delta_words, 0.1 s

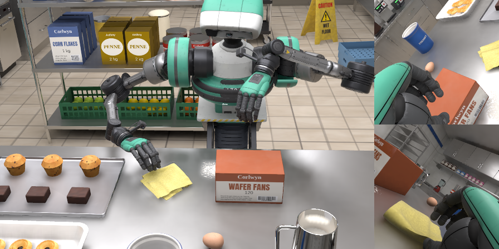R -140 837 1235, 47 69 -55, 45 -72 -53, 29, tips 15 25 124, 21 69 125, 4 69 125, -13 66 121, -28 68 109. L 158 657 1238, -9 99 -11, 57 14 81, 24, tips 15 -27 124, 21 -66 125, 4 -67 125, -13 -67 122, -28 -69 109. Camera 872, -2 48 88, 100 4 0

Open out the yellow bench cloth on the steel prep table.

R left 9 up 8 away 10 open 1t500500500i500501500m500502500r500504501l501504499 L right 0r500500500l500500500
